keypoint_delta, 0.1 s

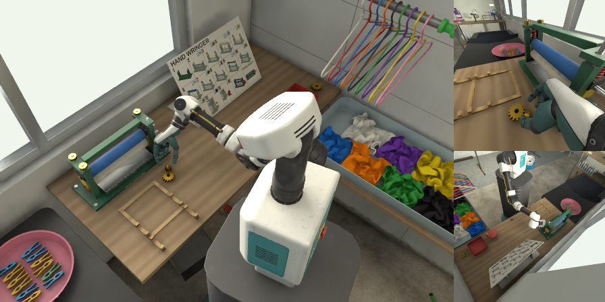R -223 1198 907, 9 81 -58, -99 0 -15, 23, tips 15 20 125, 15 73 125, 6 43 74, -10 40 66, -21 39 60. Base. Camera 1255, 0 78 62, 100 0 0

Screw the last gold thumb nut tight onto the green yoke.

R500506500495500500504500501t500500500i500500500m501500500r500500500l500500500 B500500500
